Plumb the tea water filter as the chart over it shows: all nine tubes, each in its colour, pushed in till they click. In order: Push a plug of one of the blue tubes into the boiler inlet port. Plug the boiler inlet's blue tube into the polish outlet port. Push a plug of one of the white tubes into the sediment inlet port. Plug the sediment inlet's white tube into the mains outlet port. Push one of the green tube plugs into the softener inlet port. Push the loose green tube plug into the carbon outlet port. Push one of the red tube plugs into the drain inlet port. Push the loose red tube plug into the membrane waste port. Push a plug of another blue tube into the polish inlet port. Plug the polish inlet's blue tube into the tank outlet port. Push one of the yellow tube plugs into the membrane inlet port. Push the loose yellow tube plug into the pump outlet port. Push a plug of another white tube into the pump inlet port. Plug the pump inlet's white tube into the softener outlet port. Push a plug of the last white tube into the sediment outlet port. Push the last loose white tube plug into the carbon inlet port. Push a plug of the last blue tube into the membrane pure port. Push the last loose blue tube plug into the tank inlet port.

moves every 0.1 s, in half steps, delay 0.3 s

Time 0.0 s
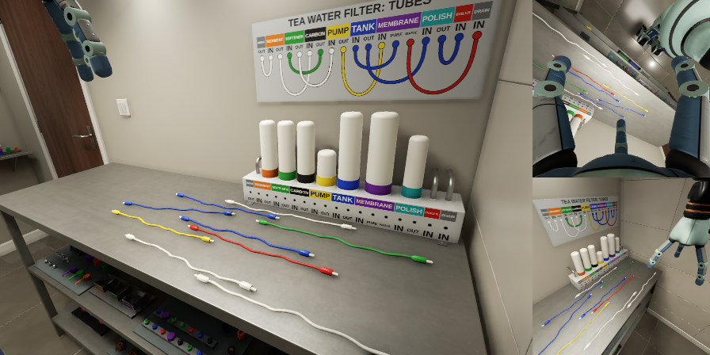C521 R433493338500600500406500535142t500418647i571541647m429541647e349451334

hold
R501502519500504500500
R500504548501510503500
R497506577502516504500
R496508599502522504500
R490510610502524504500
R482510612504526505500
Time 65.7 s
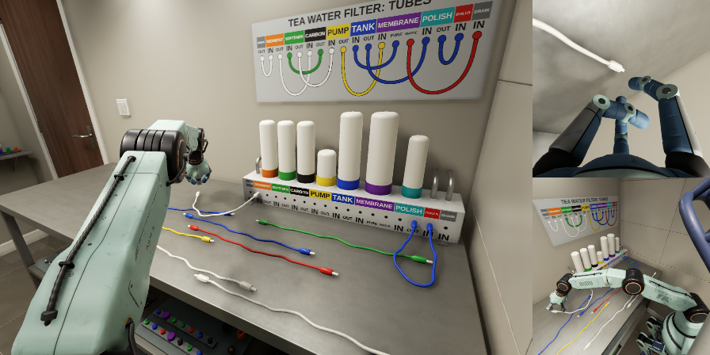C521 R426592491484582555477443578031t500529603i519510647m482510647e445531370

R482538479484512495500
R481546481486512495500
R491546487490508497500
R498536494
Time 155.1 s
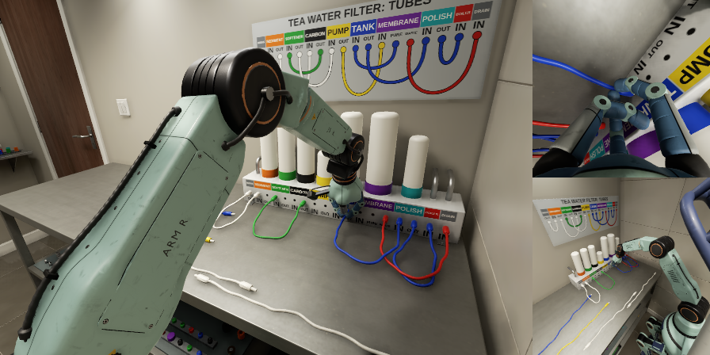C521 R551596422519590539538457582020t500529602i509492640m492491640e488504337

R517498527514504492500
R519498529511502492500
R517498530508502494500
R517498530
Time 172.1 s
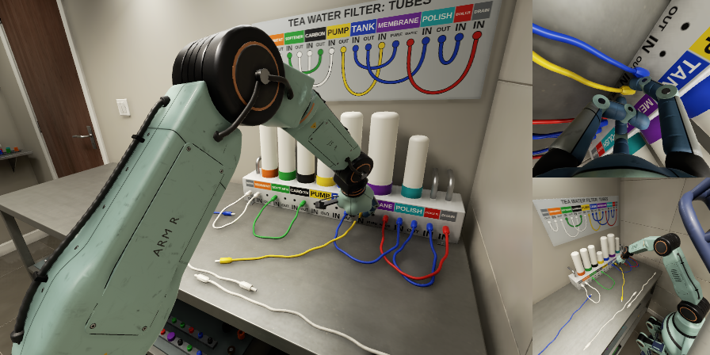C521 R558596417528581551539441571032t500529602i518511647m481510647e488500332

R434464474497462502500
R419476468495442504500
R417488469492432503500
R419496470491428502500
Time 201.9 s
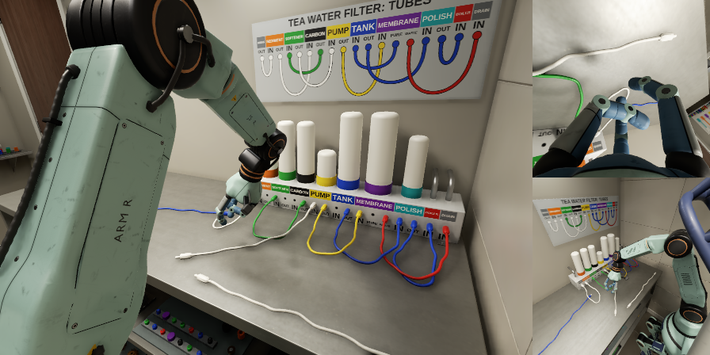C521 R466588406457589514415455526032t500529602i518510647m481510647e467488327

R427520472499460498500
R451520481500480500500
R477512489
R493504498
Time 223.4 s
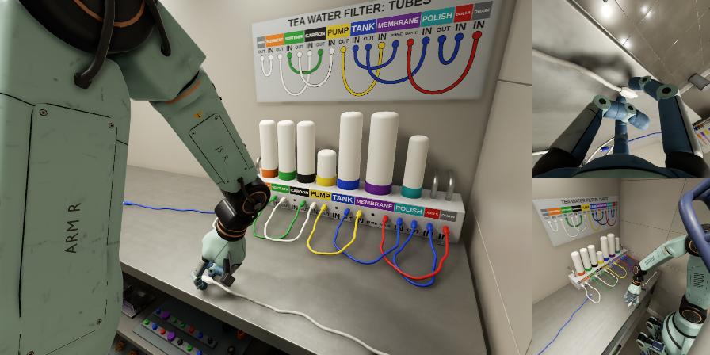C521 R462604369461591512413459528032t500529602i519510647m481510647e461481310

hold
hold
Ri491496500m509495500
Ri482490492m517490492
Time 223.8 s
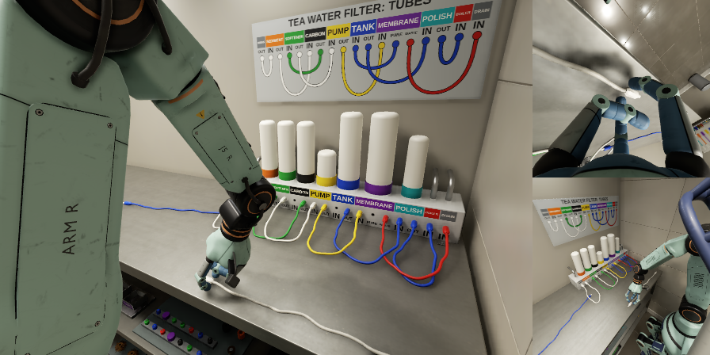C521 R464604367461591513413459528032t500529602i519510647m482510646e461481310

Ri481490491m518490491
Ri485492491m515492491
Ri480492486m520493488
Ri479494486m520495488
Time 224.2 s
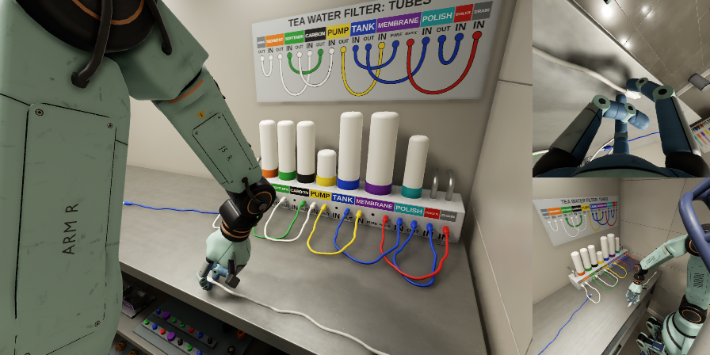C521 R464604367461591512413459528021t500529602i512506646m489506646e461481310

Rm519497488
Ri480497487m518499489
Ri480497488m518499490
hold
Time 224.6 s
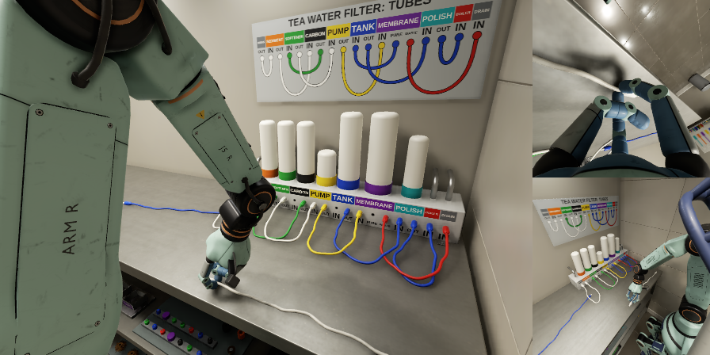C521 R464604367461591512413459528015t500529602i509499643m491499643e461481310

hold
R500496500
R501490502
R502476509
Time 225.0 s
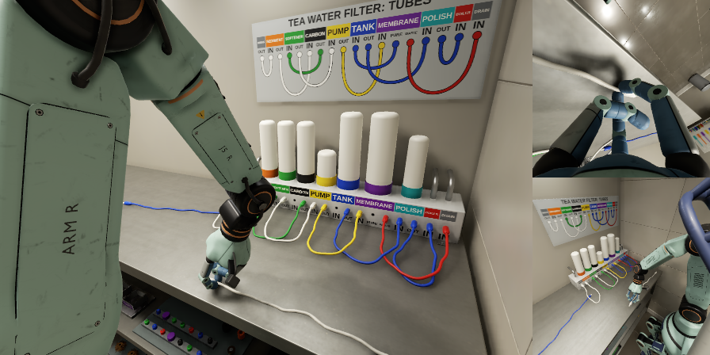C521 R464604367461591512413459528015t500529602i509499643m491499642e461481310

R504462519500504500500
R511454534500512500500
R512450551500524500500
R514460567500538500500
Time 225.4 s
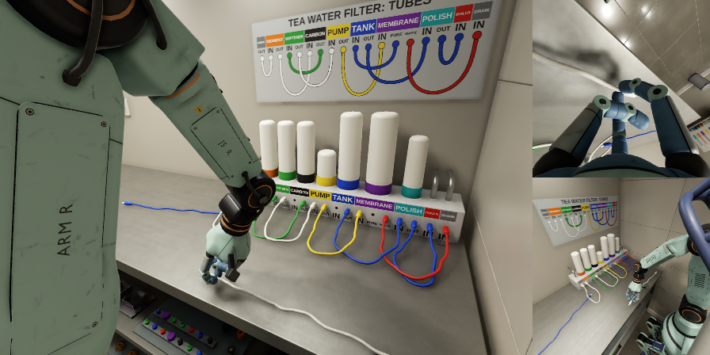C521 R464600369462591513413460529015t500529602i509499643m491499642e461480308

R517474577500550500500
R517488580500556500500
R518496581502560499500
R515498581502560499500
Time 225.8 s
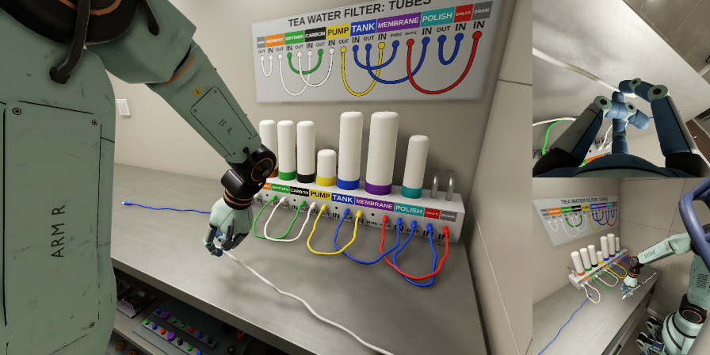C521 R467591381466592520422460548015t500529602i509499643m491499642e459479306

R513500582502560499500
R513500582502560499500
R514500584502560499500
R514500584500560500500
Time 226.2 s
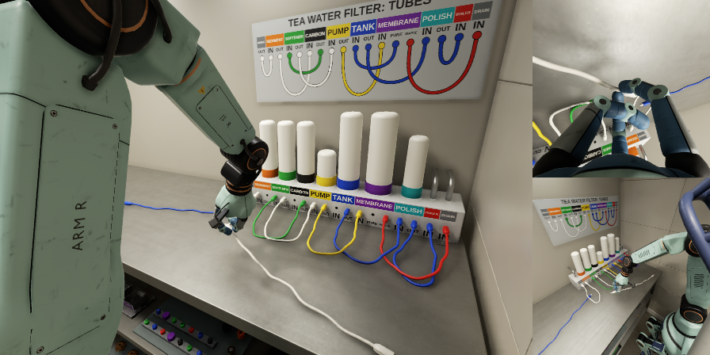C521 R471590399478592533450461577015t500529602i509499643m491499642e461481311

R514500587500560500500
R512500588502560499500
R514500589502560499500
R519504590502554499500
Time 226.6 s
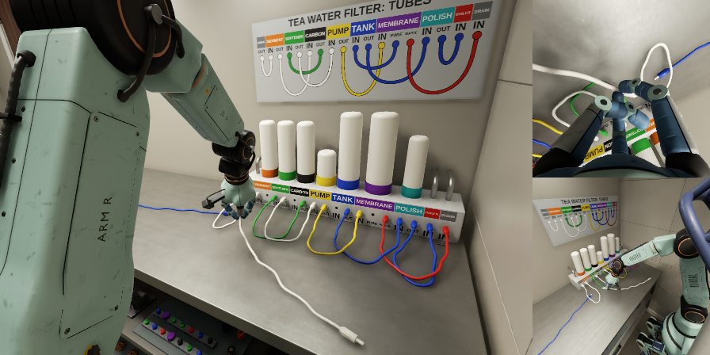C521 R474590418495592538488461591015t500529602i509499643m491499642e462484321

R524510589503548500500
R527512580501536502500
R525514568500524500500
R521514549502512499500
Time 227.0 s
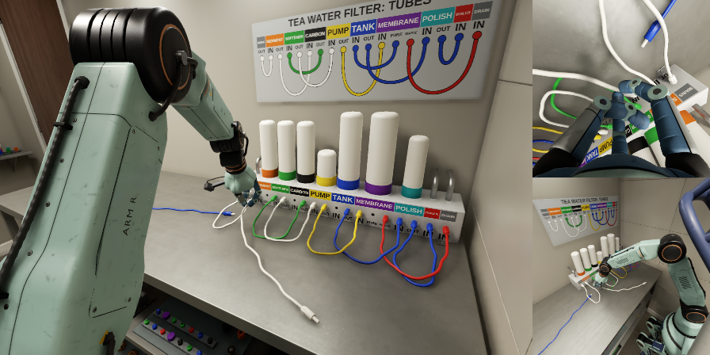C521 R478590437511592537526461589015t500529602i509499643m491499642e462492335

R517510533502504499500
R510504517
R505504506
hold
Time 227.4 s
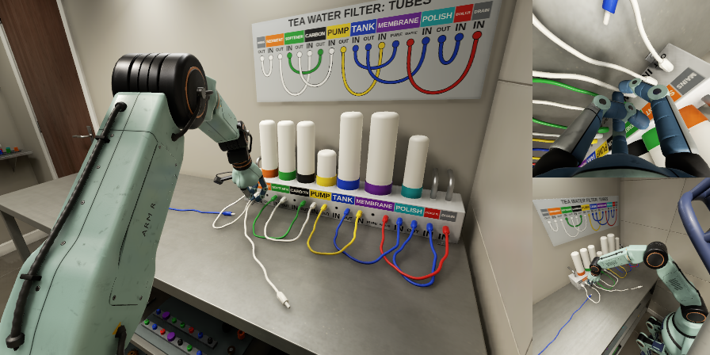C521 R483593450516592535539461584015t500529602i509499643m491499642e463502348

hold
hold
R505502504500504500500
R510506507500506500500
R510508507500504500500
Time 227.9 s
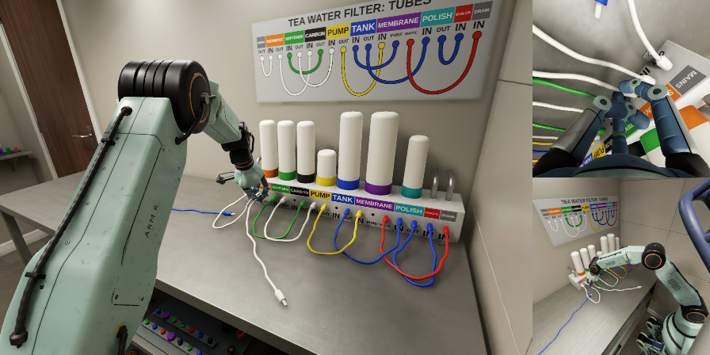C521 R484594452517592535539461583015t500529602i509499643m491499642e463504350

R508506504
R507502502
R505502504
R504504502
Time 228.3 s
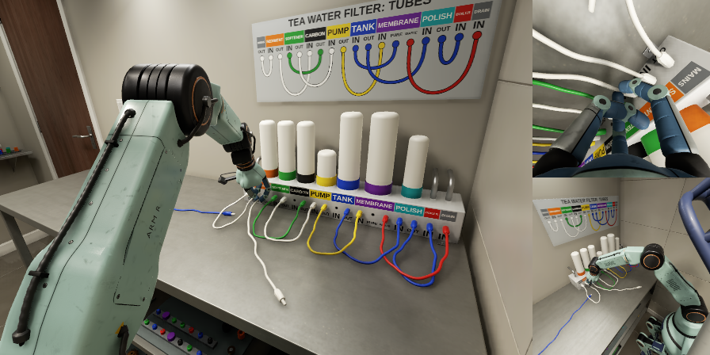C521 R486595453518592535541461582015t500529602i509499643m491499642e464506351

R504504502
R502500503
R502498506
R504498512
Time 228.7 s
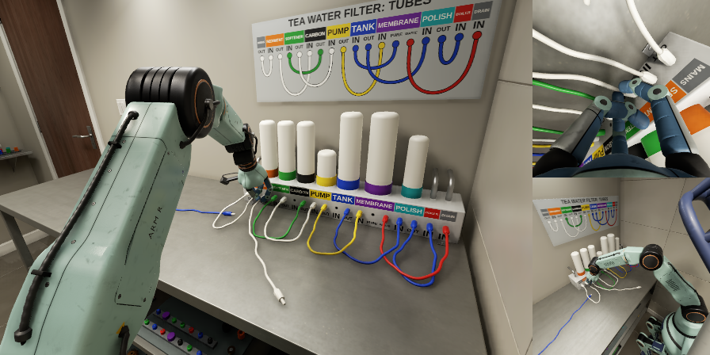C521 R487595454518592535541461582015t500529602i509499643m491499642e464506352

R506498515
R508500514
R509500516
hold
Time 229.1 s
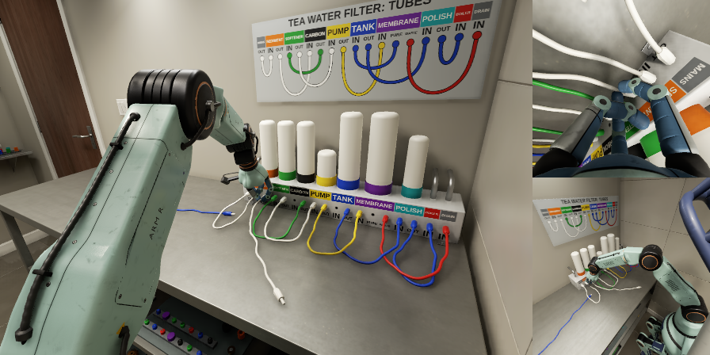C521 R488595455518592535541461582016t500529602i509498642m491497642e464508353

Rm518504492
hold
Ri481503490
R505500506503502500500m517505493
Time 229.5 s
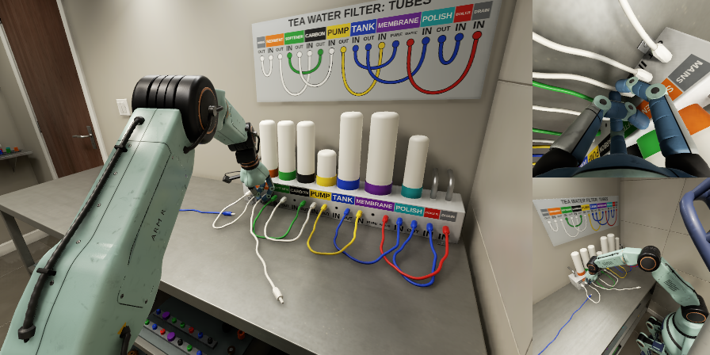C521 R489595457518592534541461582017t500529602i509494641m491494641e465509354

R507500512509502496500
R510502517516502491500
R513502521520502490500
R514500522520502490500
R515498524520502490500
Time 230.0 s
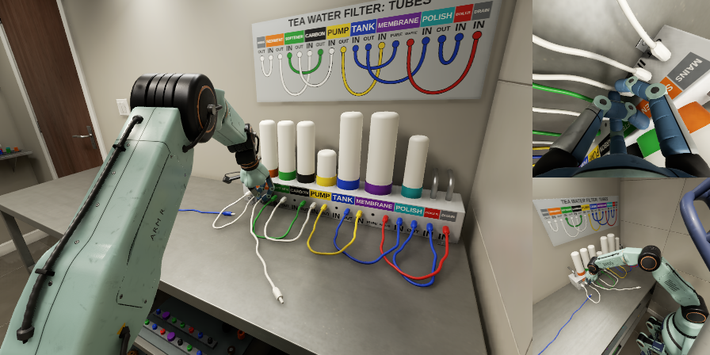C521 R489595457520591538541458581019t500529602i509493640m491492640e465509354

R515500524516502491500
R513500525514502492500
R515500527511502494500
R515502527
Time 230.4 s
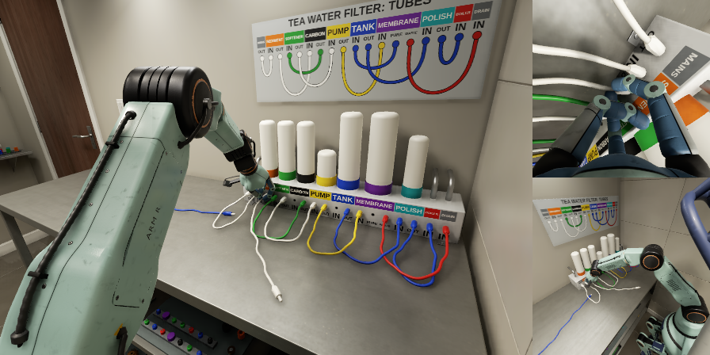C521 R491595459526584548539445574024t500529602i510487638m492487637e464506352

R515502527
R516502525504500499500
R515502524
hold
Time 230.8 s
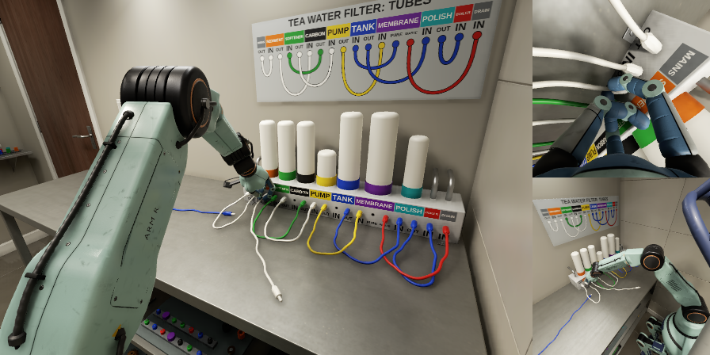C521 R491595461529581551539441571029t500529602i509483635m491483635e463506352

hold
R508502514
R502502503
R496502495503500500500
R493502490500500500500
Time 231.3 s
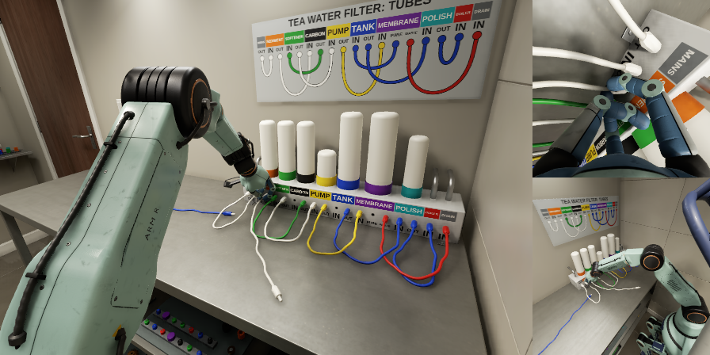C521 R491595461529581551539441571031t500529602i509482635m491482634e464506352

R493502490
R494500492
R495498494i480503490m518505493
Ri479501488m518502491
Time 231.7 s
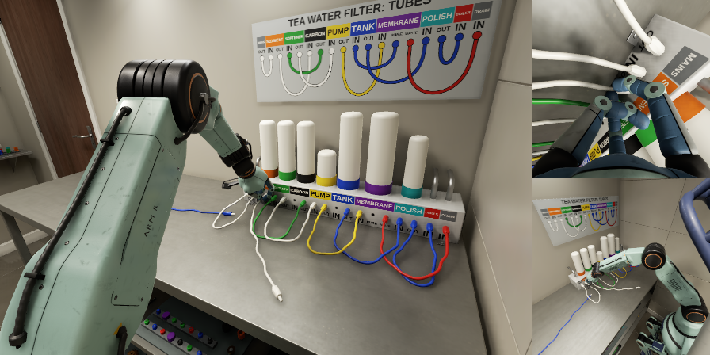C521 R490595458528581552539441571020t500529602i509491640m491491639e463504350

R499498498i479499487m519501490
hold
Ri478498486m519500489
Rm520500489
